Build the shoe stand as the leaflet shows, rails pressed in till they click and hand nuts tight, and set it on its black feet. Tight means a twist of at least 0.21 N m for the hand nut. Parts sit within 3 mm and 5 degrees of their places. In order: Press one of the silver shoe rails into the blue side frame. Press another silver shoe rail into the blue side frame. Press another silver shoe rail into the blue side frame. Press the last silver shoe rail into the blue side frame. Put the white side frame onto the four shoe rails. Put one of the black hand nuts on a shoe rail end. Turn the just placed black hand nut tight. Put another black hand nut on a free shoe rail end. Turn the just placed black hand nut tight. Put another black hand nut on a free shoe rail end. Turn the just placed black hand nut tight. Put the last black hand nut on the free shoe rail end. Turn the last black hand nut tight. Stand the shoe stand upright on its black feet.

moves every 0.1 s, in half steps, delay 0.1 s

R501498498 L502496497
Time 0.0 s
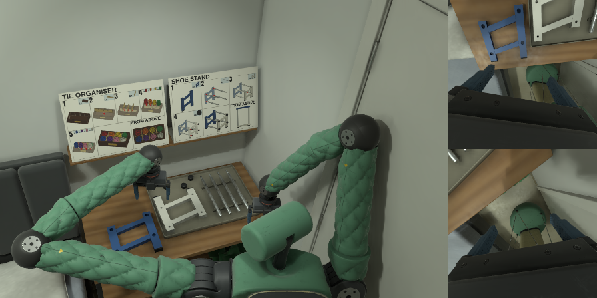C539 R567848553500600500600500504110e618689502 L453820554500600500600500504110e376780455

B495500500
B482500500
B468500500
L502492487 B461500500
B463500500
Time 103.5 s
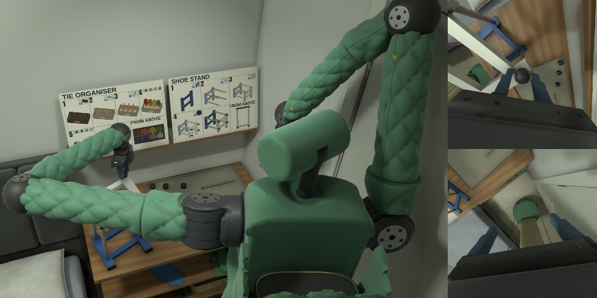C539 R568751535500600500600500504110e619591484 L419820584500600500505500600040e376734469

L504494498500392500500
L502496497499400502500
L501496498500438503500
L502498497502478501500
L504496498
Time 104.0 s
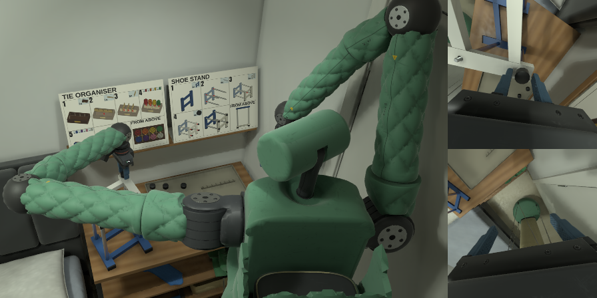C539 R568751535500600500600500504110e619591484 L419820584499600500440500580040e376734469

L504496498500500500460
L501496498
L501496498
hold
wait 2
L502496497500546500500
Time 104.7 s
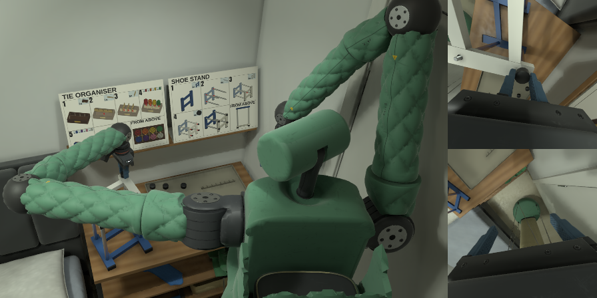C539 R568751535500600500600500504110e619591484 L419820585500600500440500580029e376734469

L502496497500590500500e501498508
L502496497500606500500
L502496497500606500500
L502496497500608500500
L501496498498608499500
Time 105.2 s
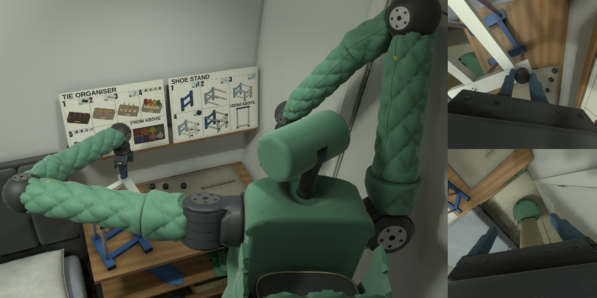C539 R568751535500600500600500504110e619591484 L419820584500600500521500598029e376734469

L501496498498606499500e503502512
L504496498500608500500
L504496498500608500500
L502496497500608500500
L502496497498608499500e504500515
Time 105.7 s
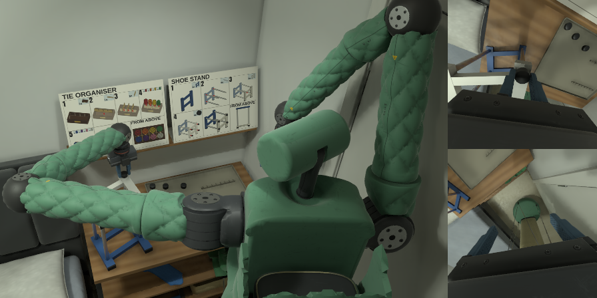C539 R568751535500600500600500504110e619591484 L419820584500600500594500534029e376734469

L504496498498610499500
L504496498500606500500
L502496497500608500500
L502496497498608499500
L504496498498606499500e504500515
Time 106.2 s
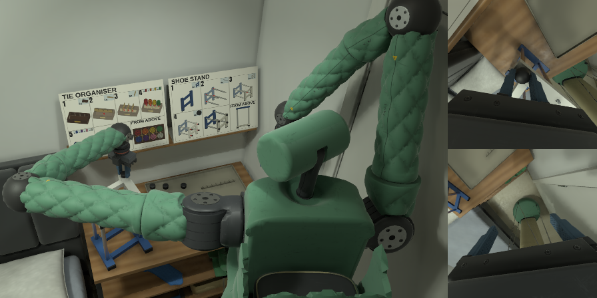C539 R568751535500600500600500504110e619591484 L419820584500600500577500437029e376733470

L504496498498608499500
L502496497498610499500
L502496497498608499500
L502496497498608499500
L502496497498606499500e504498515
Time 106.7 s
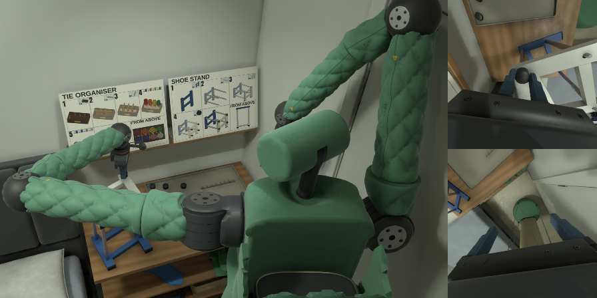C539 R568751535500600500600500504110e619591484 L419820585500600500485500401029e376733470

L502496497498608499500
L502496497499608502500
L502496497499608502500
L502496497500606500500
L502496497500602500511
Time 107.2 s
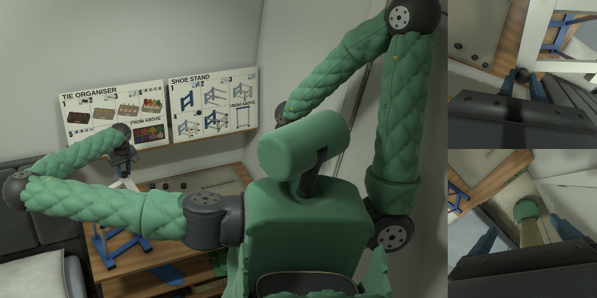C539 R568751535500600500600500504110e619591484 L419820585500600500408500460029e376732470

L502496497499564502500
L502496497499524502500
L502496497500504500500
L501496498500492500500
L501496498500454500500e504498515
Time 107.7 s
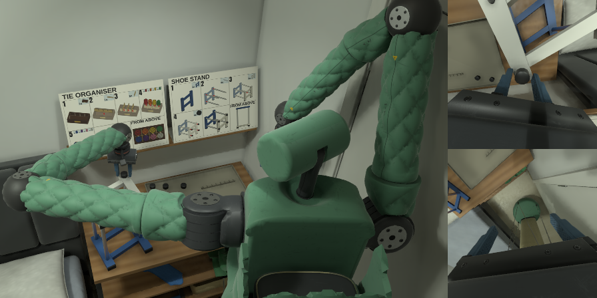C539 R568751535500600500600500504110e619591484 L419820584499600500400499498040e376733470

L504496498500414500500
L504496498502396501500
L502496497502392501500
L502496497500392500500
L502496497500392500500
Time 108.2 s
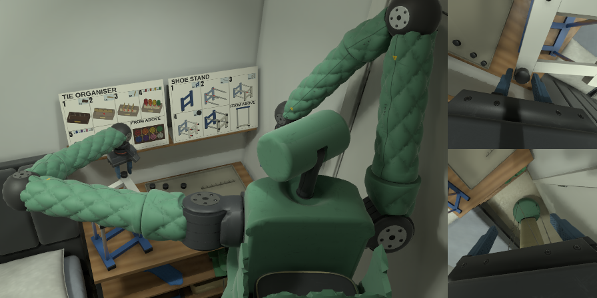C539 R568751535500600500600500504110e619591484 L419820584500600500435499424040e376733470

L503496500500394500500e503502512
L502498497500394500500
L502496497499392502500
L502496497499392502500
L503496500502392501500
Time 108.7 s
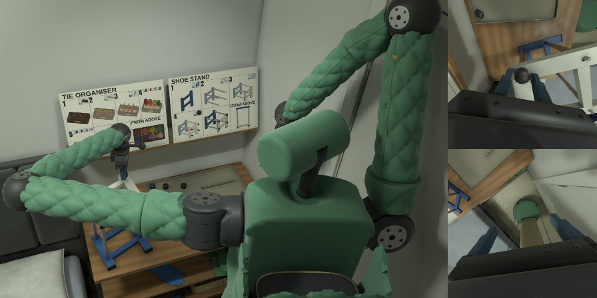C539 R568751535500600500600500504110e619591484 L419820584500600499530499405040e376733470

L501496498502392501500e503504510
L502494497500394500500
L504494498500392500500
L504498498500394500500
L503496500500394500500e503502512
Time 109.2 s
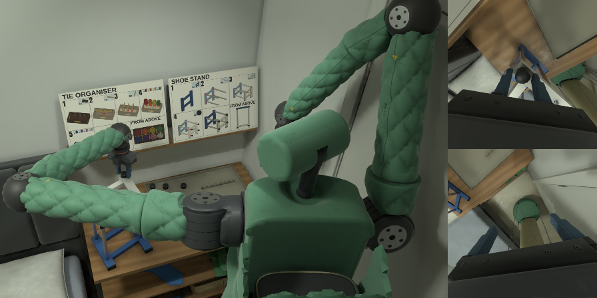C539 R568751535500600500600500504110e619591484 L419820584500600500597500476040e376734470

L502496497500394500500
L502496497500394500500
L502498497500390500500
L501496498500392503500
L502496497500392503500e503502512
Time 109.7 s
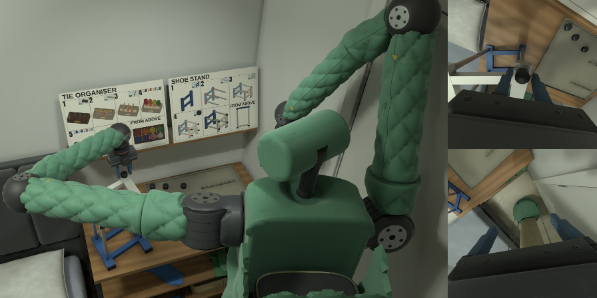C539 R568751535500600500600500504110e619591484 L419820584500600500571500570040e376734469

L504496498500396500500
L501494498501394498500
L502496497502394501500
L502496497502392501500
L504496498500398500500
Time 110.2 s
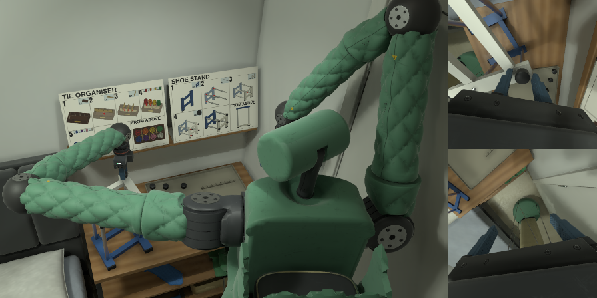C539 R568751535500600500600500504110e619591484 L419820584500600500478500598040e376734469

L501496498500440500500
L503496500500478500500
hold
L502496497500500500460
hold
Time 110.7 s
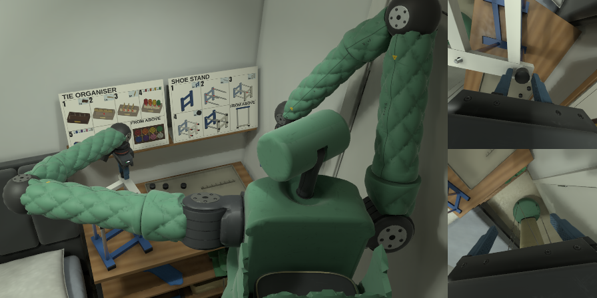C539 R568751535500600500600500504110e619591484 L419820585500600500443500582040e376735469

hold
hold
hold
hold
L504496498502546501500e504498515
L504496498500592500500
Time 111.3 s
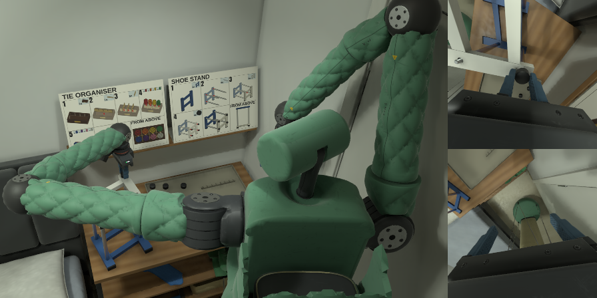C539 R568751535500600500600500504110e619591484 L419820584500600500456500590029e376734469

L501498498500606500500
L502496497500606500500
L502496497500606500500
L502496497500606500500e503502512
L502496497500606500500
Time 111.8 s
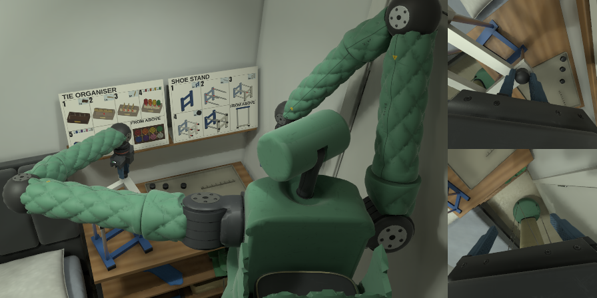C539 R568751535500600500600500504110e619591484 L419820585500600500552500585029e376734469

L502496497500608500500
L502496497498604499500
L502496497498608499500e504500515
L502496497500608500500
L502496497500608500500
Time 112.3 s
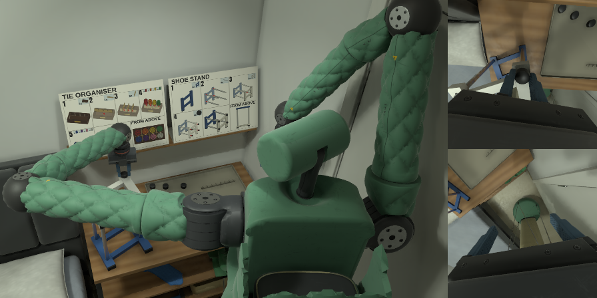C539 R568751535500600500600500504110e619591484 L419820585500600500600500500029e376733470

L502496497498608499500
L502496497498606499500
L502496497498606499500e503502512
L502496497498606499500
L502496497498608499500
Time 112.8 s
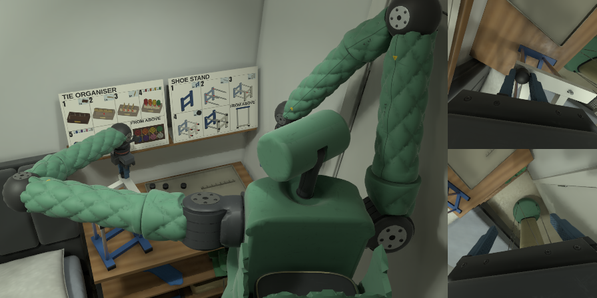C539 R568751535500600500600500504110e619591484 L419820585500600500553500415029e376733470

L502496497498608499500
L502496497498608499500e504498515
L502496497498606499500
L501496498497608500500
L501496498499608502500
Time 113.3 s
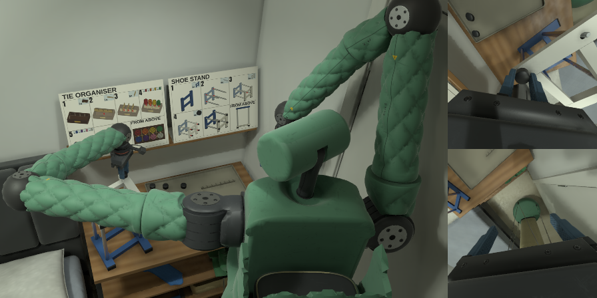C539 R568751535500600500600500504110e619591484 L419820585500600500455500411029e376732470

L501496498500606500500
L501496498500608500500
L502496497500608500500e504498515
L502496497500600500511
L502496497500560500500
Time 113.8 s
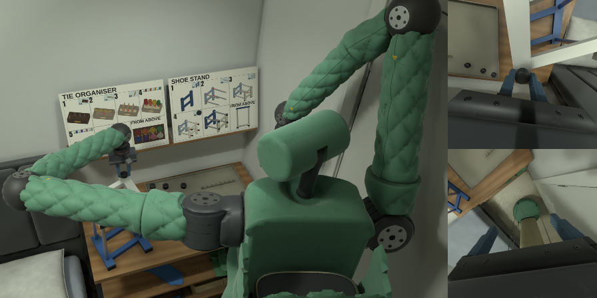C539 R568751535500600500600500504110e619591484 L419820584500600500401500488029e376732470

L502496497500522500500
hold
L503496500500492500500
L503496500500456500500
L502496497500416500500
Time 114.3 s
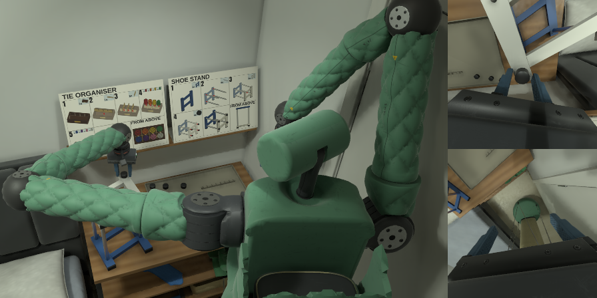C539 R568751535500600500600500504110e619591484 L419820585500600500401500484040e376732470

L502498497499396502500
L502498497499392502500
L504496498502394501500e503502512
L502496497502392501500
L501494498500394500500
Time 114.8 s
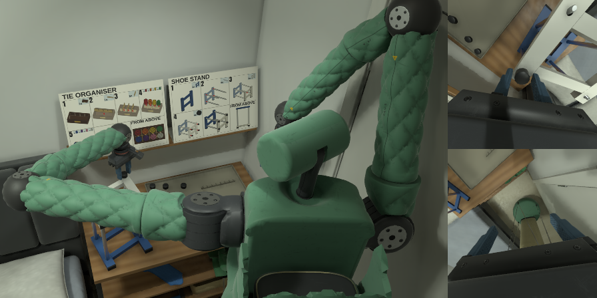C539 R568751535500600500600500504110e619591484 L419820585500600500459500409040e376732470

L502496497500392500500
L504496498499394502500
L502496497499394502500e503502512
L502498497500394500500
L501496498502394501500
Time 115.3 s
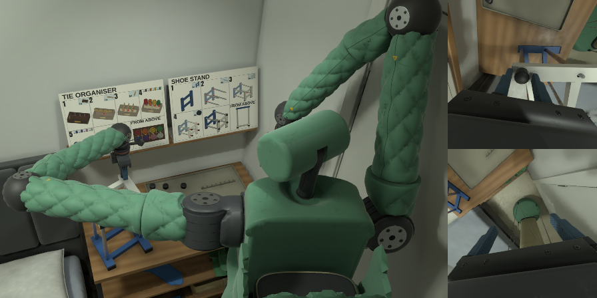C539 R568751535500600500600500504110e619591484 L419820584500600499556499417040e376733470

L501496498502392501500
L502496497500394500500
L504496498500394500500e503502512
L504496498500394500500
L503494500500394500500
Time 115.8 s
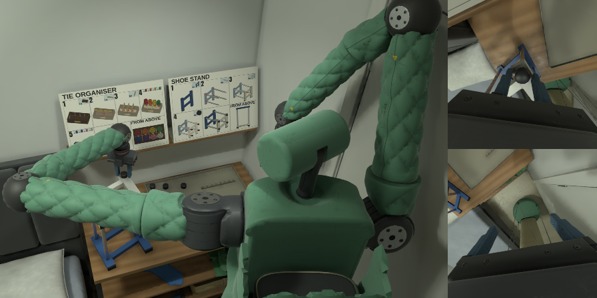C539 R568751535500600500600500504110e619591484 L419820585500600500600500504040e376733470

L502498497500394500500
L502496497502394501500
L502496497500394500500
L502496497500394500500e503502512
L503496500500392500500
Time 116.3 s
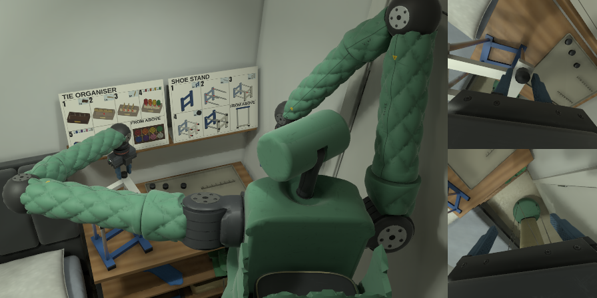C539 R568751535500600500600500504110e619591484 L419820584500600500550500587040e376734469

L503494500502394501500
L502496497499402502500
L502496497500440500500
L503496500502478501500
hold
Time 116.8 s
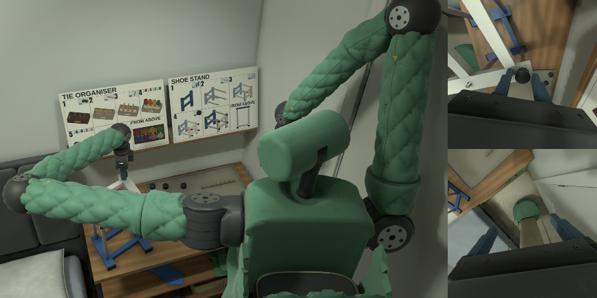C539 R568751535500600500600500504110e619591484 L419820585500600500484500599040e376734469

L502496497500502500460
hold
L502496497500500500500
hold
hold
hold
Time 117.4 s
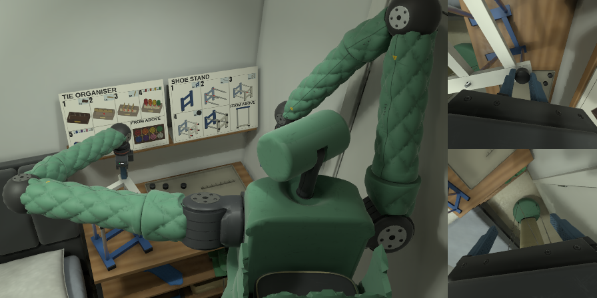C539 R568751535500600500600500504110e619591484 L419820584500600500484500599029e376734469

L502498497500546500500
L502498497500592500500e503502512
L502498497500608500500
L504498498500608500500
L504498498500606500500
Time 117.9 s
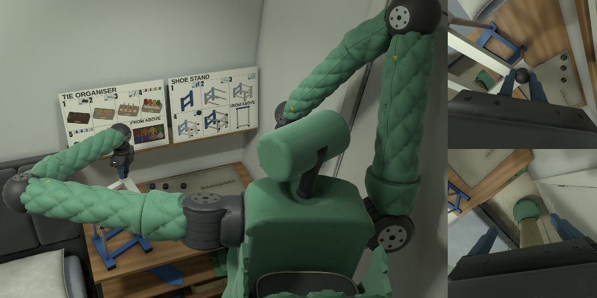C539 R568751535500600500600500504110e619591484 L419820584500600500556500583029e376734469

L502498497498608499500e503502512
L502498497498608499500
L504500498500610500500
L502500497500608500500
L502500497498608499500e504500515
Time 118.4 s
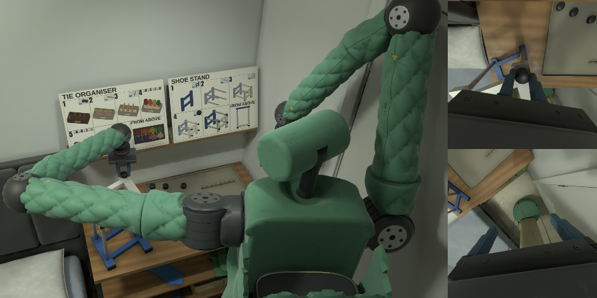C539 R568751535500600500600500504110e619591484 L419820584500600500600500496029e376734470

L502500497498608499500
L504500498498608499500
L502500497500608497500
L502502497500608497500
L502502497498608499500e504500515
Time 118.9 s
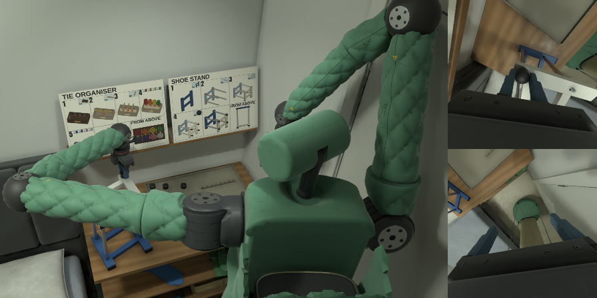C539 R568751535500600500600500504110e619591484 L419820585500600500548500412029e376733470

L502502497500608500500
L502502497500596500500
L502502497500584500500
L502502497500574500500
L502502497500564500500
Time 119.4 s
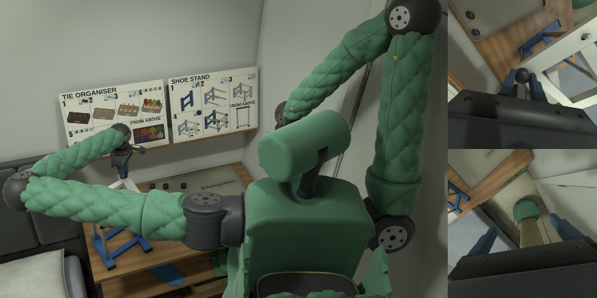C539 R568751535500600500600500504110e619591484 L419820584500600500464500407029e376733470

L502502497500552500500
L502502497500544500500
L502502497500536500500
L502502497500530500500
L502502497500524500500
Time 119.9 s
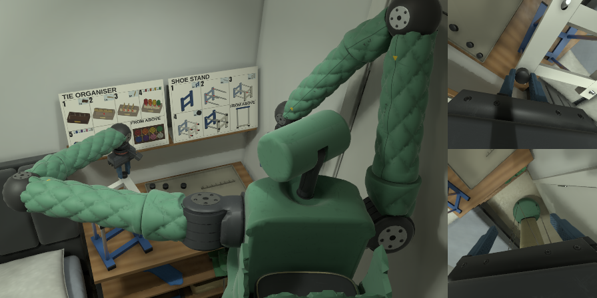C539 R568751535500600500600500504110e619591484 L419820585500600500431500428029e376733470

L502502497500518500500
L502502497500512500500
Le504500515
hold
hold
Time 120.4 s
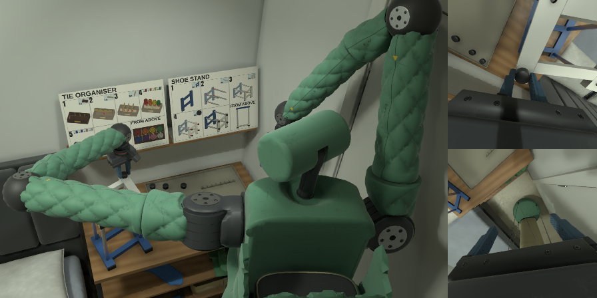C539 R568751535500600500600500504110e619591484 L419820585500600500425500434029e376733470

L502502497500510500500
L502502497500518500500
hold
hold
L502502497500502500500
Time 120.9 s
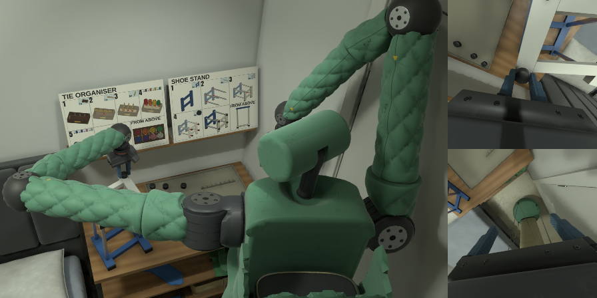C539 R568751535500600500600500504110e619591484 L419820585500600500420500441029e376733470

hold
L502496497500500500500
hold
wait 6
L502496497500500500511
hold
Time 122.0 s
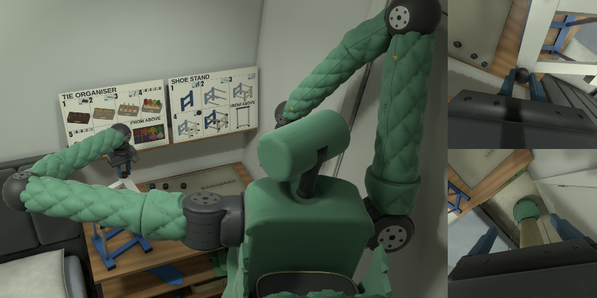C539 R568751535500600500600500504110e619591484 L419820584500600500420500441029e376733470

hold
hold
hold
L503494500
L503492500
L504480498500502500500
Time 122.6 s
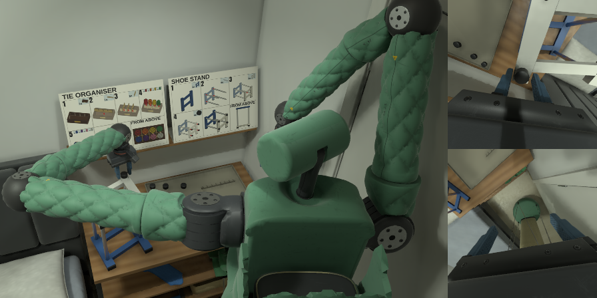C539 R568751535500600500600500504110e619591484 L419820584500600500420500441040e376732470

L502460497
L519450492493494492500
L546454482484484481500
L556470482483462480500
L550486487484436488500
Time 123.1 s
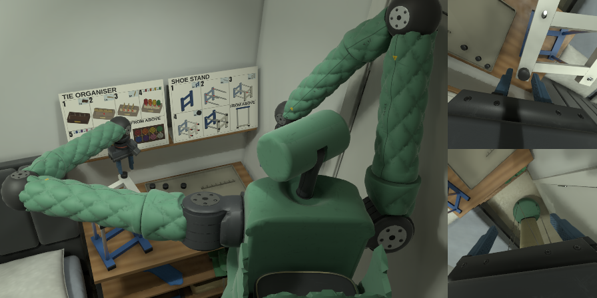C539 R568751535500600500600500504110e619591484 L425811582509599493425502434040e376731470

L543498492484418495500
L536504495486414499500
L531506496486414502500e506504519
L530506497485412504500e504502515
L528506499485414506500e506508519
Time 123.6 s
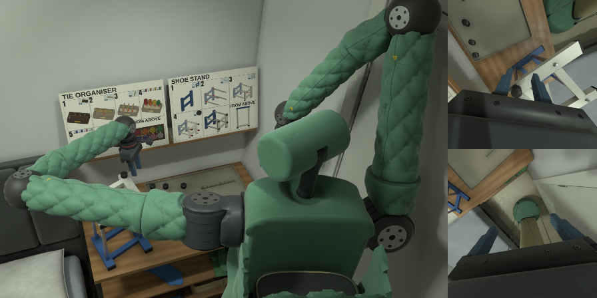C539 R568751535500600500600500504110e619591484 L435812581518598491493492401040e377732472

L528512499485412506500e505510516
L526514502487412508500e505510516
L524516505488414509500e507514520
L522518507490414510500e508510523
L521518508491414508500
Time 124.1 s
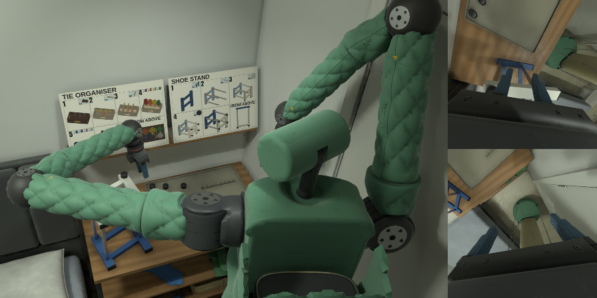C539 R568751535500600500600500504110e619591484 L442816582518598494569483430040e378734475

L519520512493414510500
L519524512494414511500
L519526514497414510500
L518530519503416510500
L515536524506418509500
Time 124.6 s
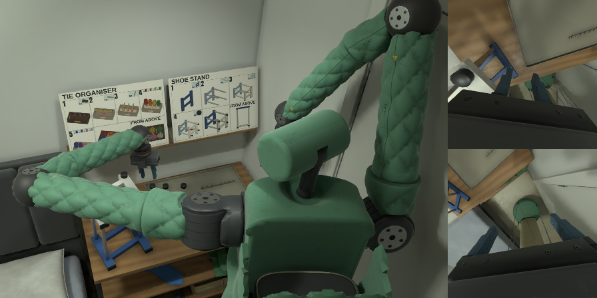C539 R568751535500600500600500504110e619591484 L446824586511599501599489503040e380738480

L513540530509418512500e515522536
L510554540513422512500e521530546
L508566553519432514500e528542553
L504580565522458517500e536552562
L497592580522488521500e545554574
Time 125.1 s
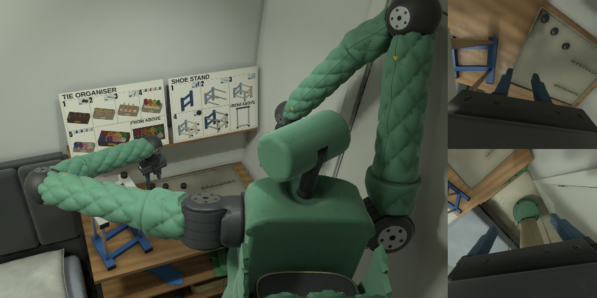C539 R568751535500600500600500504110e619591484 L448839598494599516576494565040e386747492

L491594586518504523500
L486596589516508522500
L481594588514508518500
L479588584512508514500e561554568
L479580579509506512500
